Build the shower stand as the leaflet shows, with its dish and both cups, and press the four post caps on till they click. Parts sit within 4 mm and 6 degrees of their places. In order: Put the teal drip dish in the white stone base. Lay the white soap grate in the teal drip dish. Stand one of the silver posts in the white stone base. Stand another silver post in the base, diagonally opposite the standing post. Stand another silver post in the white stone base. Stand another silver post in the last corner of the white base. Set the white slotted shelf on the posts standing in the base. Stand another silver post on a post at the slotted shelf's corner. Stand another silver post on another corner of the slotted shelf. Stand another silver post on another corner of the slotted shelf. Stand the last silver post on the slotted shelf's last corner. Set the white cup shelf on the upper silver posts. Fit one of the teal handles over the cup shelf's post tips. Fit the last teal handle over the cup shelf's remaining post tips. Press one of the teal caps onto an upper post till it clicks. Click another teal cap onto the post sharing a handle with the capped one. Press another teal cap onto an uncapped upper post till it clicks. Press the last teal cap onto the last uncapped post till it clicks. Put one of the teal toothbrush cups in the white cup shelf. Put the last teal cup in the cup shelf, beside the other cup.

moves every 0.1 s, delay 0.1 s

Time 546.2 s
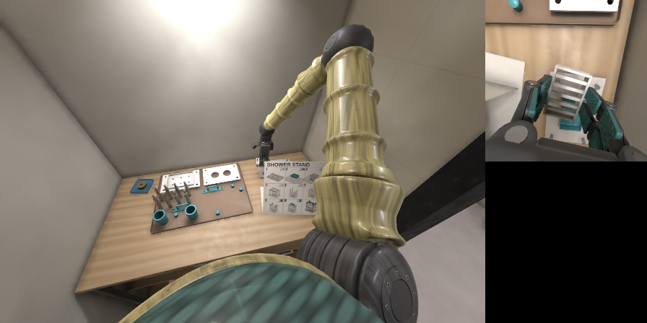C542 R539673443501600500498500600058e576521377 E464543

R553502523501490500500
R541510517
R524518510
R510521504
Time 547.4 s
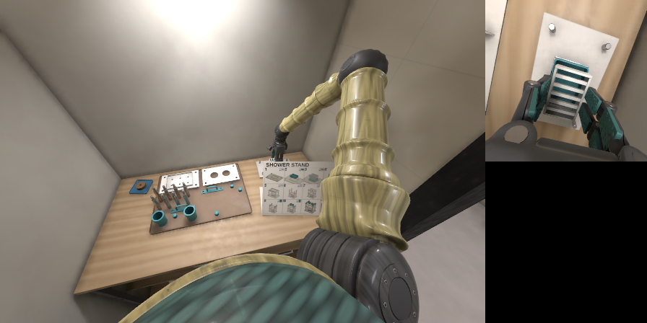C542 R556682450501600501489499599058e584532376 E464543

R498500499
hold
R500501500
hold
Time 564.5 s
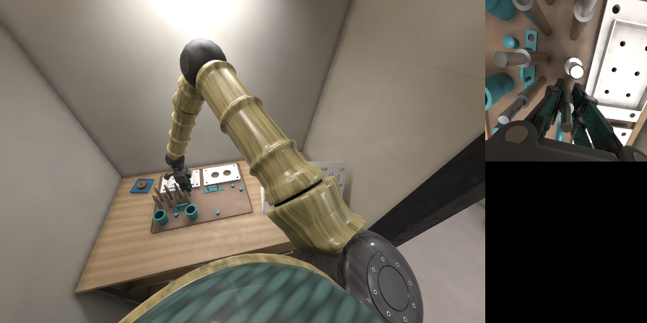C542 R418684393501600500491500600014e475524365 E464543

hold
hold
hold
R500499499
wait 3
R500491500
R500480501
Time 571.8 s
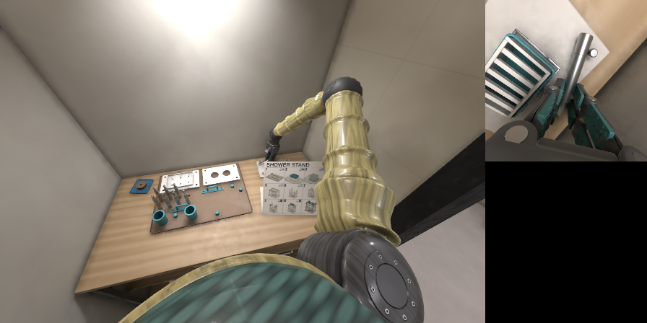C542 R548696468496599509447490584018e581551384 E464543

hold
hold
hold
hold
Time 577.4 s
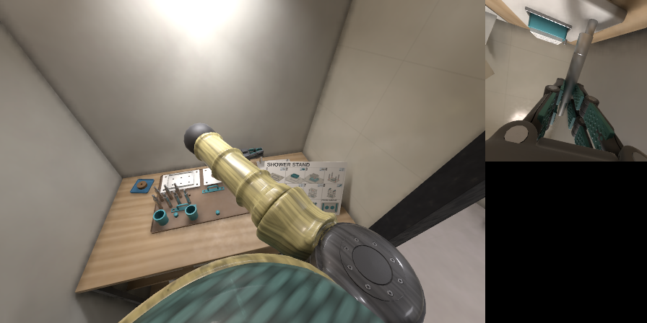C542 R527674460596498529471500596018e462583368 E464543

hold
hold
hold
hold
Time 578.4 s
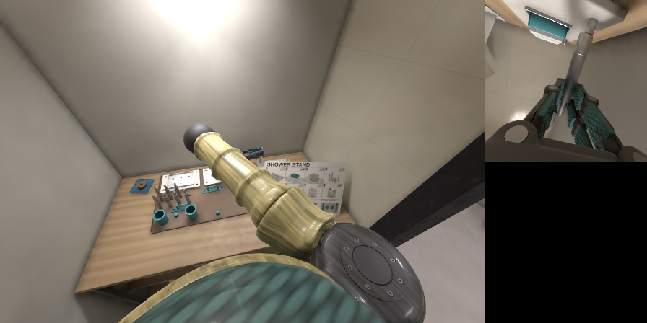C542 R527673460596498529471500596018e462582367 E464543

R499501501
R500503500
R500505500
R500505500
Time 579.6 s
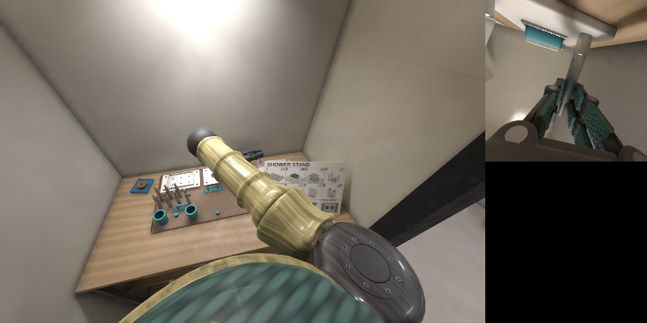C542 R527679461596498529471499596018e464588369 E464543

R500500500
hold
hold
hold
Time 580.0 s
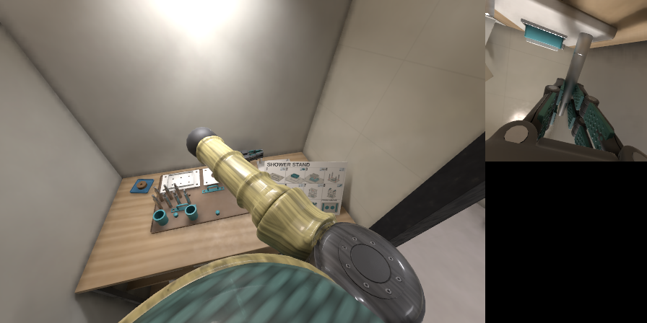C542 R527678460596498529471500596018e463587368 E464543

hold
hold
R500500499500500500510
hold
hold
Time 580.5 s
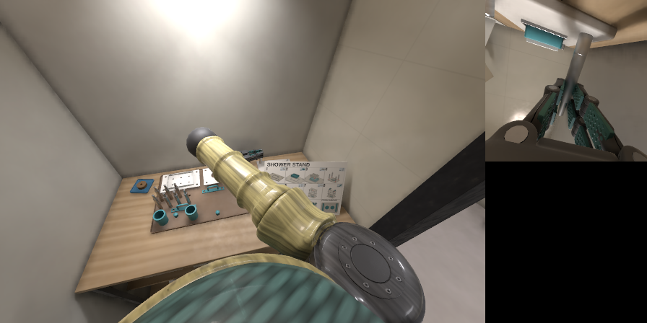C542 R527678460596498529471500596022e463587368 E464543

hold
R495498499
R487496496
R475492489499500504505
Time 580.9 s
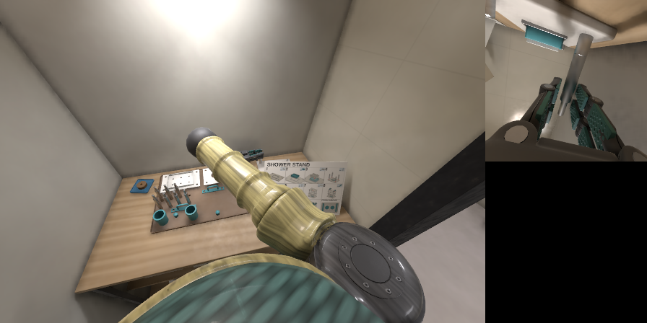C542 R526678460596498529471500596028e462586367 E464543

R464488480497501509500
R456484472496501514500
R451484464495501519500
R450484460494501521500e490428483
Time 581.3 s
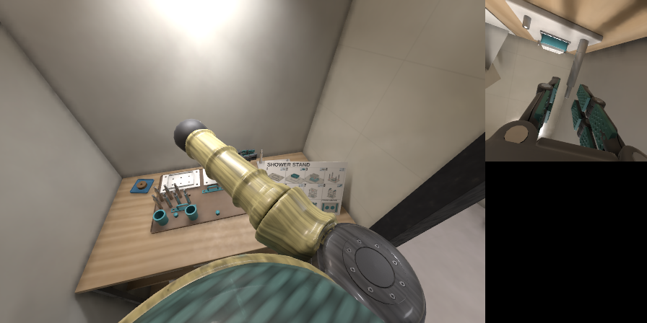C542 R510673451595514529471500596033e453566360 E464543

R449483458493502522500e497428484
R449484458493502523500e503431484
R448484458493502523500
R448483459493502523500
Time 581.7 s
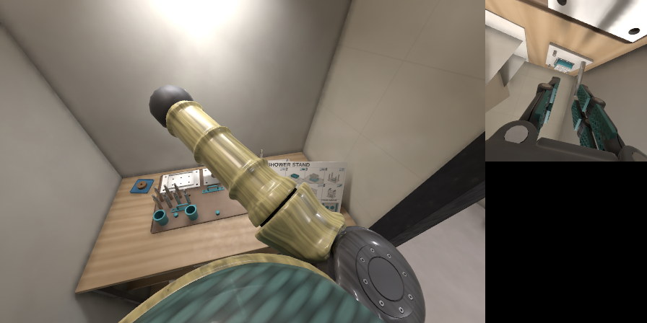C542 R488666433585546525472499596033e453537352 E464543

R448483459493502523500
R448483459493502523500
R449484459493502523500
R449484459493502523500e530456497
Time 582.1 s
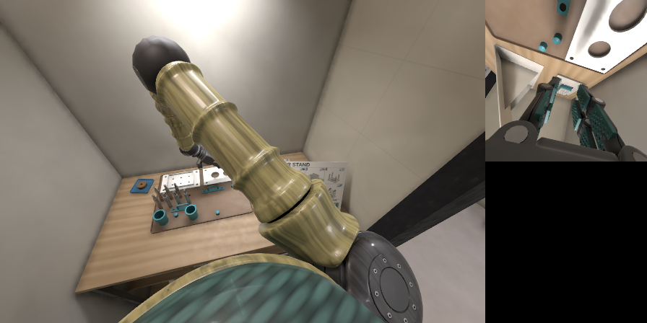C542 R466659415566573519473499596033e460514346 E464543

R448483458493502523500e533459499
R447482458493502523500e534464500
R447482459494502523500e534469502
R449485460494502523500e533475505
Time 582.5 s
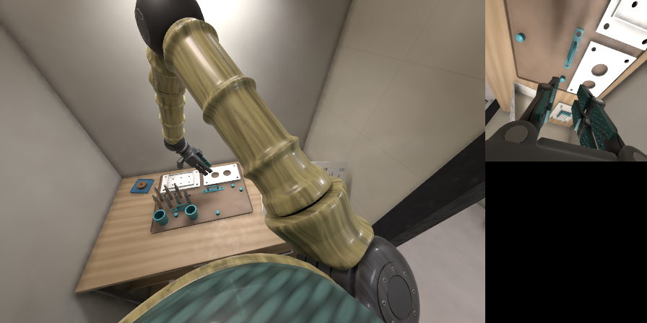C542 R444652398539591511475499597033e472498345 E464543

R451488461493501524500e533481509
R459497467494501522500e529492513
R469509477495501518500e521504518
R480520485496501513500
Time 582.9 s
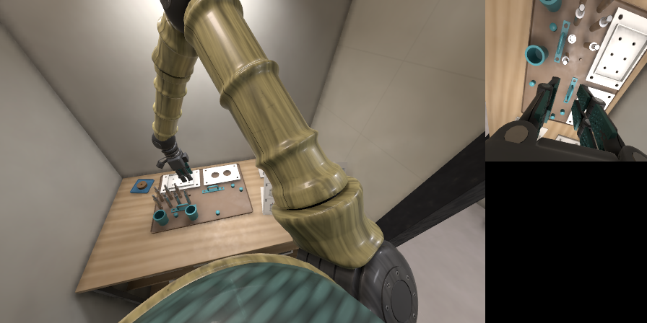C542 R425650383509600503477499597033e482494348 E464543

R489527492
R495529496
R498524498
R500516499
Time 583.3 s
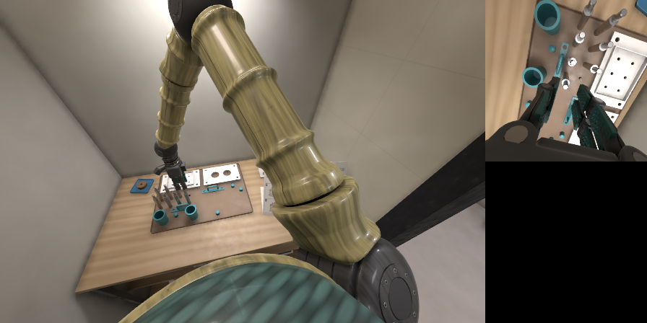C542 R421661379501600501478500597033e479502352 E464543

hold
hold
R500499500
hold
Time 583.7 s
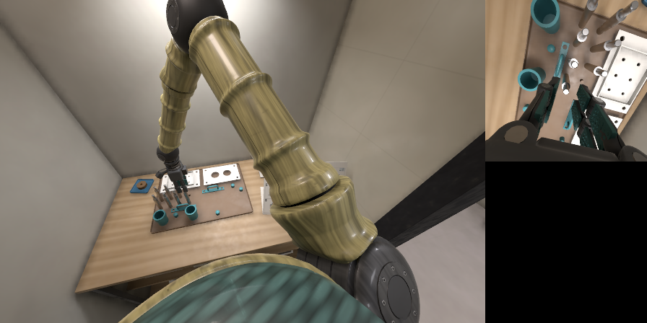C542 R421664379501600501478500598033e478503353 E464543

R500504500
R500511501
R501519501
R500526500
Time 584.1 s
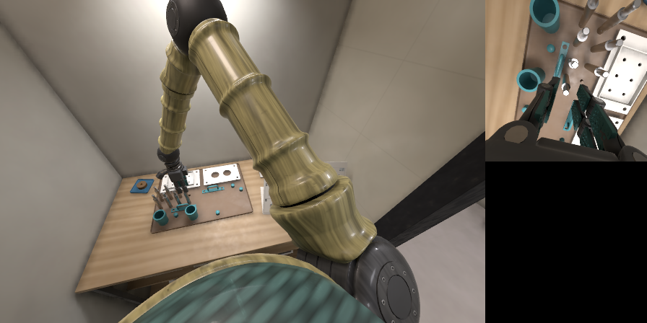C542 R421667380501600501478499598033e476506354 E464543

R500530499
R500531500
R501528500
R500522499
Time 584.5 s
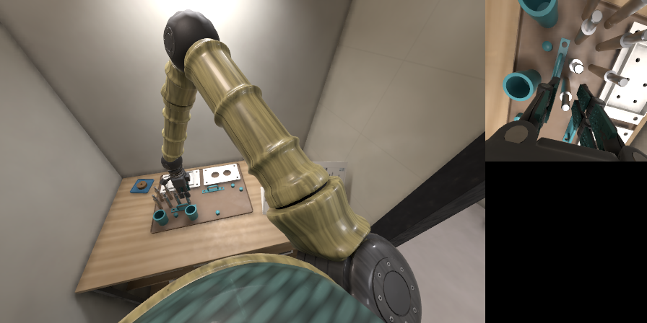C542 R421680380501600500478500598033e471516357 E464543

R500513499
R500505500
hold
hold
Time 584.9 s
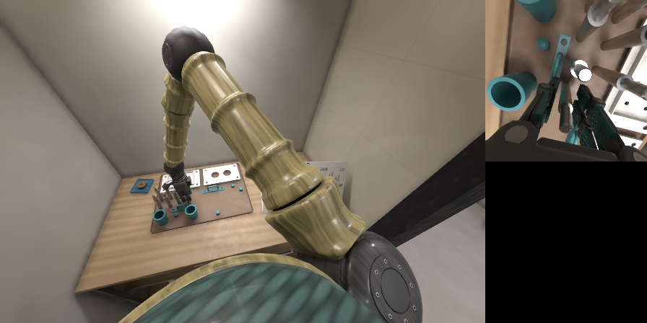C542 R421685380501600501478500598033e469519357 E464543

R500500500500500500467
hold
hold
R500499499
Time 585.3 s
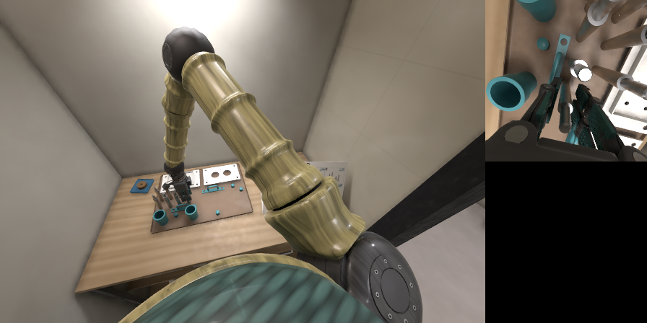C542 R421685380501600500478500598015e469519357 E464543

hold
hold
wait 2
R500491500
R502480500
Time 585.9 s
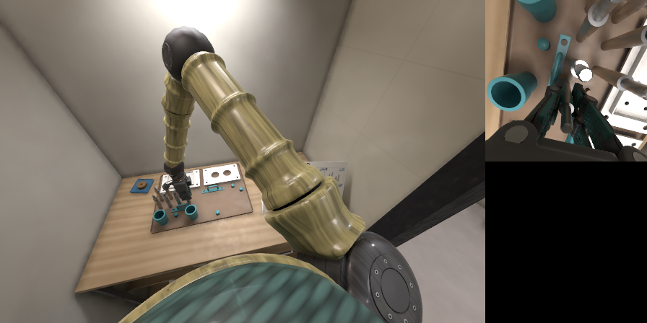C542 R421684379501600500478500598015e470517357 E464543

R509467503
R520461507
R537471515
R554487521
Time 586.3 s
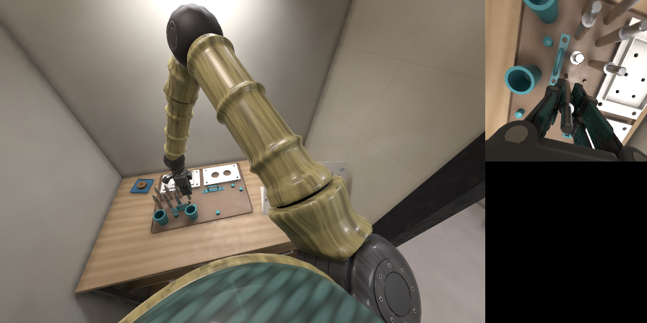C542 R427670382500600501478499598016e481506357 E464543

R562497524499501500500
R562499524
R561498524500501500500
R561498525
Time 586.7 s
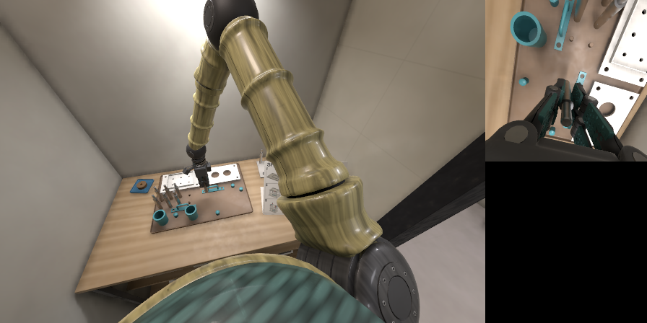C542 R453669392500600500479500598015e501502365 E464543

R561498526500502499500
R560498527
R559499528500502499500
R559498529
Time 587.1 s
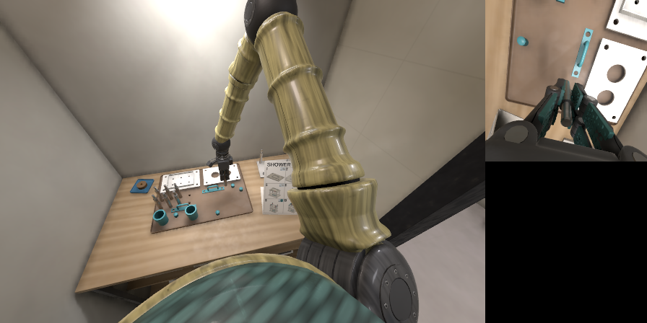C542 R480668404500600500481500598015e523502370 E464543

R558498530501502500500
R558498532
R557498533501501499500
R557498533500502499500
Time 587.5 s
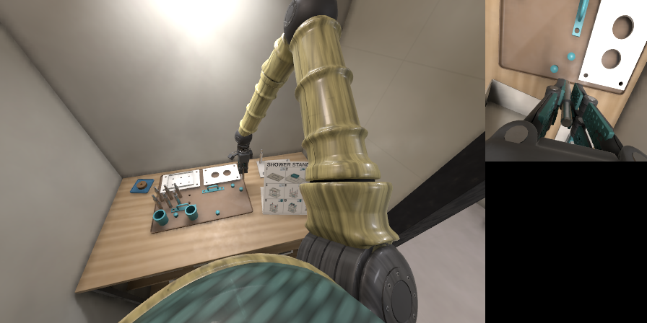C542 R506667417500600500483500599015e547504373 E464543

R557498534
R556498535501502500500e551515501
R555499536e548517500
R555498537501501499500e544518499
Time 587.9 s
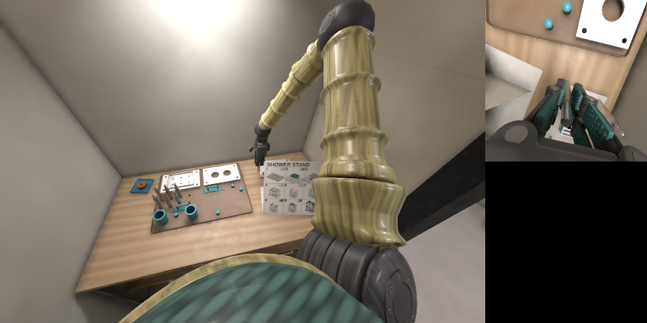C542 R531666432500600500486500599015e570511374 E464543

R554498539501502499500
R553498539
R552498539
R552498540500501499500
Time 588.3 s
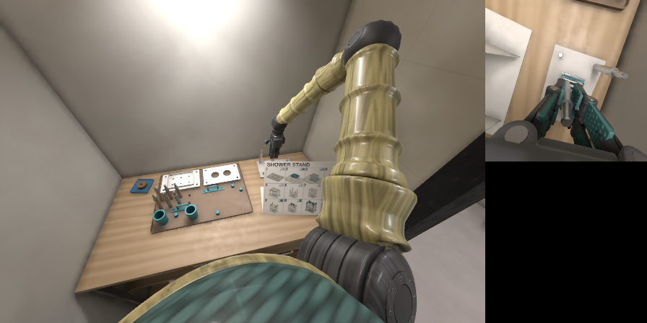C542 R555665449500600500488500599015e587521373 E464543

R550499538
R546501536501501499500
R534509526
R520517516
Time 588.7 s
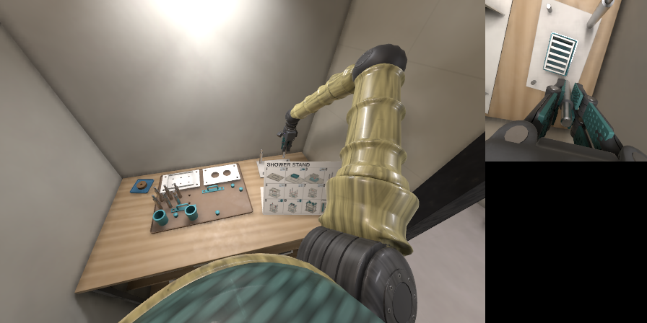C542 R575666465500600500489500599015e594532374 E464543

R508520506
R499516501
R496507497
R495499496
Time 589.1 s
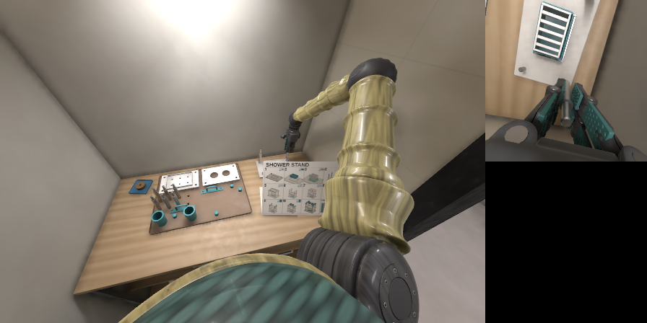C543 R577675466500600500489500599015e589536373 E464543

hold
hold
hold
R495497494
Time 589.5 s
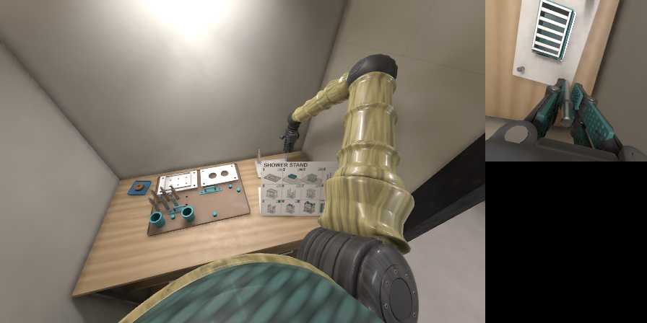C543 R573675463500600501489499599015e585533371 E464543

R496498492
R497500493
R497503496
R498506498
